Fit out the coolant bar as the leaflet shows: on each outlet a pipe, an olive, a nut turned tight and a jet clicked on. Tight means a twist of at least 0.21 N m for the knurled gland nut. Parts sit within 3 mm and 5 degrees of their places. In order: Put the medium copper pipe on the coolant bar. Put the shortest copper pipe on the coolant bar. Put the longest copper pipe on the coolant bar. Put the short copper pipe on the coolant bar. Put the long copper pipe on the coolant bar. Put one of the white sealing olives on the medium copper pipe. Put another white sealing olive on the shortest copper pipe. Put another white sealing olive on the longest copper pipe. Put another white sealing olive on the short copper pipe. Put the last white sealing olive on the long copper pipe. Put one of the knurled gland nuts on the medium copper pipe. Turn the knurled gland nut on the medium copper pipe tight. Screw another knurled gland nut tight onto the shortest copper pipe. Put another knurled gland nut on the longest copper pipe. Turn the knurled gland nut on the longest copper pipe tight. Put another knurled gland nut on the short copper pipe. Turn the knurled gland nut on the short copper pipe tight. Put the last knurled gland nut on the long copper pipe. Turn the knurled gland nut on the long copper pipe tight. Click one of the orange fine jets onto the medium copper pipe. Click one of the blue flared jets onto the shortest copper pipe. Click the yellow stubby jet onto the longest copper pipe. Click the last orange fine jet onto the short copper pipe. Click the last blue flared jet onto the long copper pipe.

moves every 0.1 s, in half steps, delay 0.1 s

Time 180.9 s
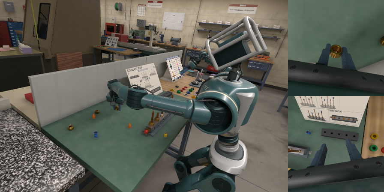C525 R587583562440579514523500597050e687569537 L469637482509594533404500526029e500571398

L517506489500534500500
L516504490500536500500
L516506490500536500500
L517508489500536500500
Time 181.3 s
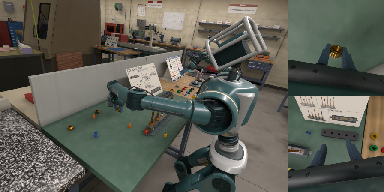C525 R587583562440579514523500597050e687569537 L473638479516594530412500548029e499573398

L517508489500536500500
L516506490500536500500
L516506490500534500500
L516506490500530500500
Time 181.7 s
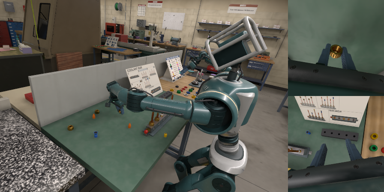C525 R587583562440579514523500597050e687569537 L476640477524594525428500569029e500575399

L511506492500522500500
L507516496499512499500
L501528499
L500530500
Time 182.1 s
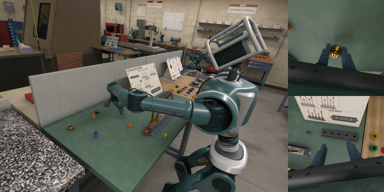C525 R587583562440579514523500597050e687569537 L479642476528594520441500580029e500576400

L499522499501500501500
L500512500
L500506500
hold
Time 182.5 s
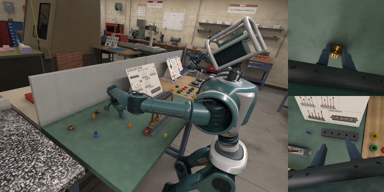C525 R587583562440579514523500597050e687569537 L479646476528594520441500581029e500579400

hold
L500504500500500500526
hold
hold
hold
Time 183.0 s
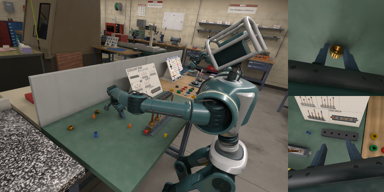C525 R587583562440579514523500597050e687569537 L478646476527594521441499581043e500579400

hold
hold
L501488499
L501460499
